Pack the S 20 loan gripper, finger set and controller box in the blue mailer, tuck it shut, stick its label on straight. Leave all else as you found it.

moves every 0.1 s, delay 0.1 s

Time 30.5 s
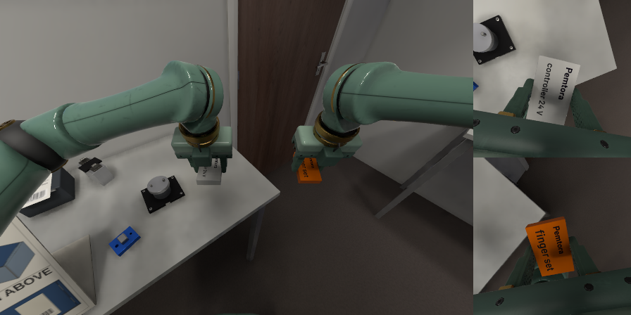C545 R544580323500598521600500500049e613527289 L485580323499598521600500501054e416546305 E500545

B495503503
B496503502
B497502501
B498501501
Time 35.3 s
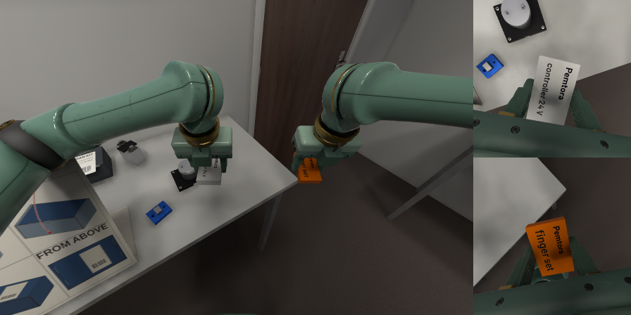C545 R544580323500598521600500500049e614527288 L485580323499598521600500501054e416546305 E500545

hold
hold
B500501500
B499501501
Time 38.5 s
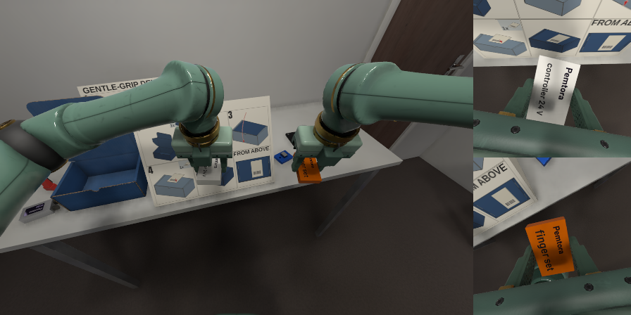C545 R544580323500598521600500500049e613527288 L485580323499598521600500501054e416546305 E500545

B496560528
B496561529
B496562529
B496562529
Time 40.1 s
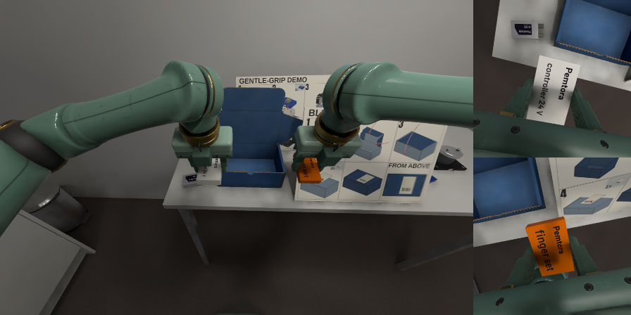C545 R545580323500598521600500500049e614527289 L485580323500598521600500501054e417546305 E500545

hold
hold
hold
L500500500
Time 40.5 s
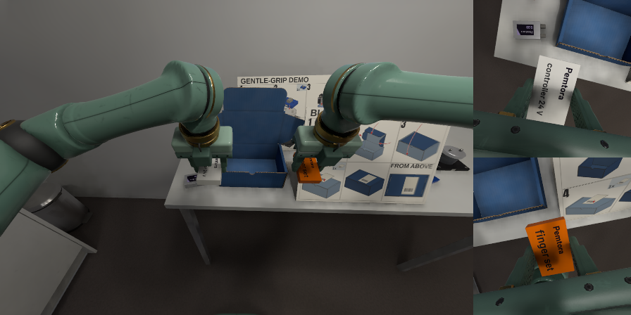C545 R544580323500598521600500500049e613527289 L485580323499598521600500501054e416546305 E500545

L503503506
L508506514
L513511524501501500500
L517515531e522524502
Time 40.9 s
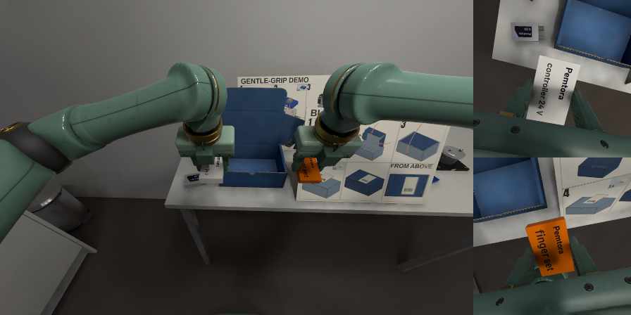C545 R544580323500598521600500500049e614527289 L486582326499598520600501501054e418548305 E500545

L520518536502501499500
L521519540
L522519541503501499500
L522519540
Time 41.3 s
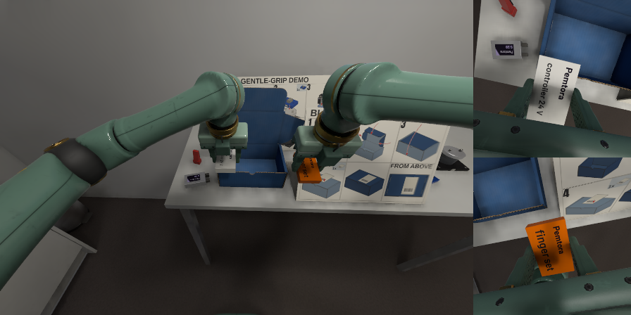C545 R544580323500598521600500500049e614527289 L494589341500598521600500499054e430558306 E500545

L521521540503501500500
L520523537503501500500
L515528527503501499500
L508534516
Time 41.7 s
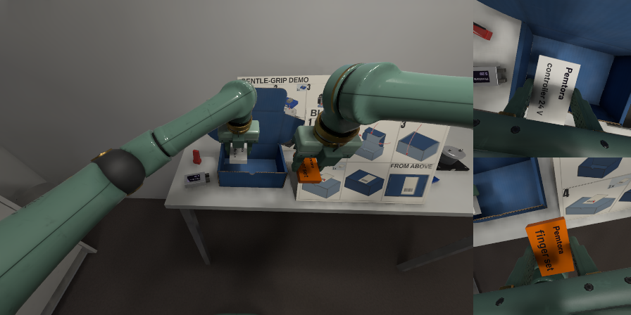C545 R544580323500598521600500500049e614527289 L503599358500598522600501498054e446563305 E500545

L503538507
L501539502
L500533500
L500526500
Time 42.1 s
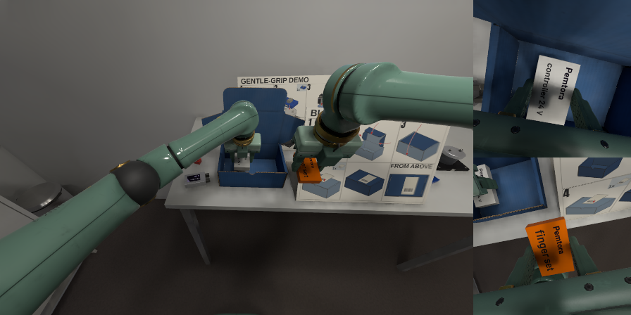C545 R544580323500598521600500500049e614527289 L506615362501597523600500497054e451569303 E500545

L500520499501500500500
L500514499501500500512
L499507500
hold
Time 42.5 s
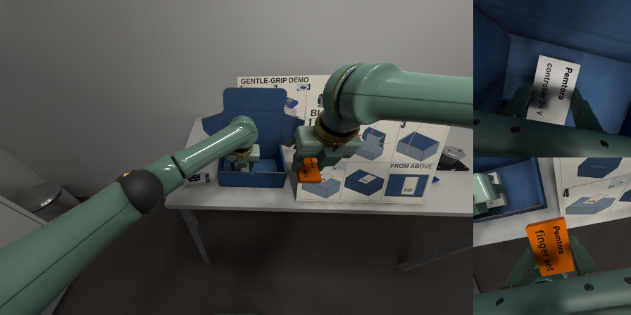C545 R544580323500598521600500500049e614527289 L506624362501597524600500497065e451573301 E500545

hold
L500500499
hold
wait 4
L499498499
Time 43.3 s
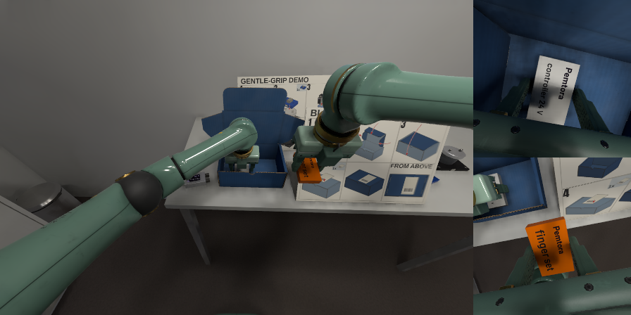C545 R544580323500598521600500500049e614527289 L505625362501597524600500497066e451573301 E500545

hold
hold
hold
L501491500
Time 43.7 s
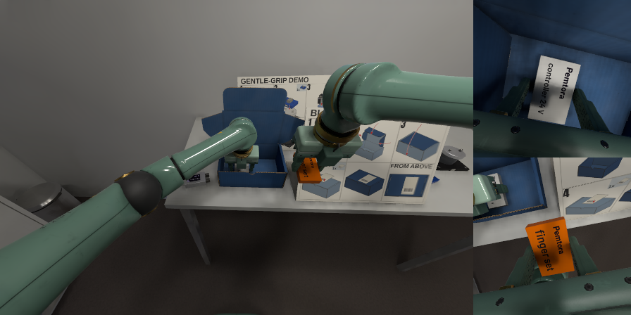C545 R544580323500598521600500500049e614527289 L505625362501597524600500497066e451573301 E500545

L501480500
L500467499
L498458499499500500503
L495455497499503501500
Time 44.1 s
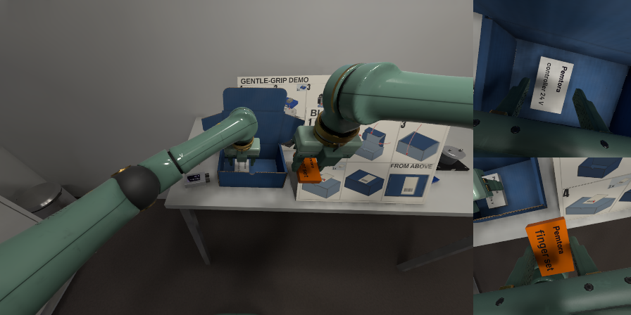C545 R544580323500598521600500500049e614527289 L505615362501597525600500497066e450571302 E500545

L491458495499507501504
L483472492498512502500
L476485490497516502505
L474493489497517502500
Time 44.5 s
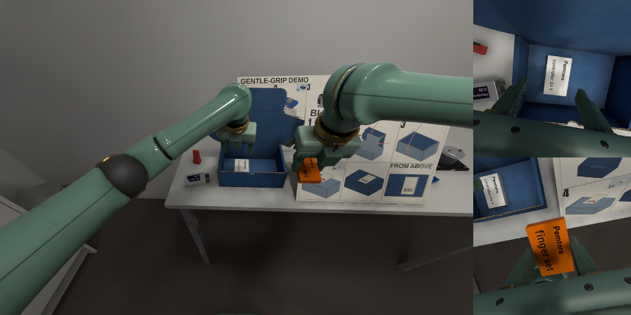C545 R544580323500598521600500500049e614527289 L500600360502597523599501484078e445565305 E500545

R499500500 L474495488497518503505
R494502505499500500500 L474496488497518503500
R487506511498500500500 L474497488497518503503
R478510520497500500500 L475499489496518503500
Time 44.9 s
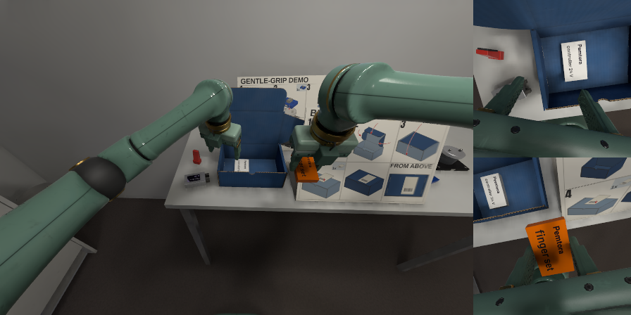C545 R543581325500598520600500500049e612527290 L489598355504598518591504459086e433566304 E500545

R471514527496501500500 L477501491496518503500
R467516531495501500500 L479503492497518502500e485506495
R465517533496500500500 L480504493497518502500e487507494
R465517534496500501500 L482506494497518503500e490506495
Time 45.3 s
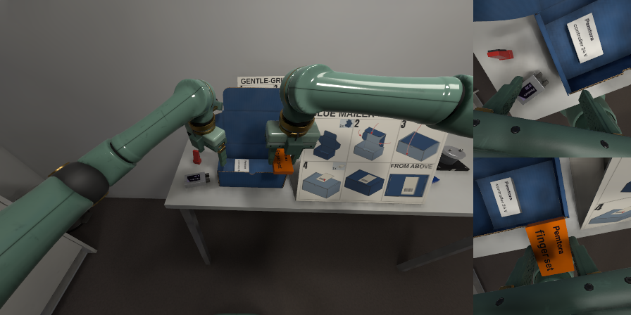C545 R530587336501599512600499499049e599530299 L480598351505599513577504436086e425568302 E500545

R465517534496500501500 L483508495497517503500
R465517534496500501500 L485510496497517503500
R465517533496501500500 L485509496497517502500
R467521531496501500500 L484509496497518502500
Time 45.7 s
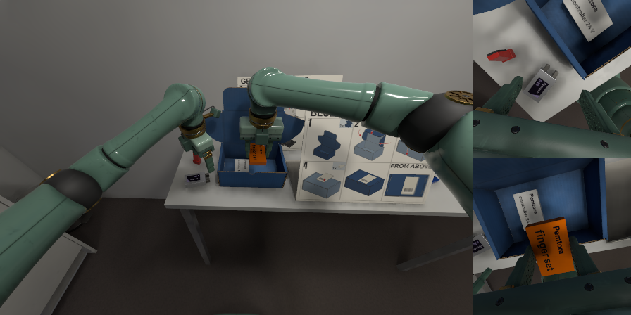C545 R515595351500600504600500499049e579536307 L473602349504600507558503418086e421570300 E500545

R471526527497500500500 L484509496497518502500
R482533517 L485510495497517503500
R493538507 L486509496498516503500
R499536502501500501500 L489506496499514502500
